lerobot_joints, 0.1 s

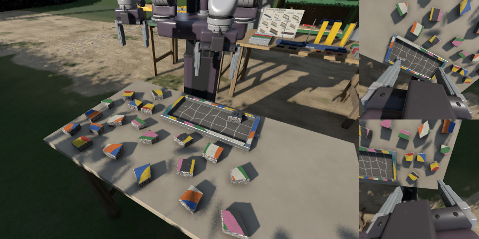R joints 10 7 18 125 0 30 -10, 336 -241 1099, 0 1 -100, 0 -100 -1, 94. L joints -11 40 4 88 0 47 10, 511 99 1082, 0 0 -100, 0 -100 0, 94. Torso joints 829. Base. Camera 1033 108 1322, -74 -17 -64, -22 98 -1
{"right_j1.pos": 9.6, "right_j2.pos": 7.1, "right_j3.pos": 17.7, "right_j4.pos": 125.2, "right_j5.pos": 0.0, "right_j6.pos": 30.0, "right_j7.pos": -9.6, "right_grip.pos": 100, "left_j1.pos": -10.6, "left_j2.pos": 40.5, "left_j3.pos": 4.2, "left_j4.pos": 88.0, "left_j5.pos": 0.0, "left_j6.pos": 47.2, "left_j7.pos": 10.5, "left_grip.pos": 100, "t1.pos": 829.2, "forward.pos": 0.0, "left.pos": 0.0, "turn_left.pos": 0.0}

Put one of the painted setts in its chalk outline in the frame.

{"right_j1.pos": 9.4, "right_j2.pos": 7.2, "right_j3.pos": 17.7, "right_j4.pos": 125.1, "right_j5.pos": -0.1, "right_j6.pos": 30.1, "right_j7.pos": -9.3, "right_grip.pos": 100, "left_j1.pos": -10.4, "left_j2.pos": 40.6, "left_j3.pos": 4.2, "left_j4.pos": 87.9, "left_j5.pos": 0.1, "left_j6.pos": 47.3, "left_j7.pos": 10.3, "left_grip.pos": 100, "t1.pos": 829.2, "forward.pos": 29.5, "left.pos": 31.1, "turn_left.pos": -5.1}
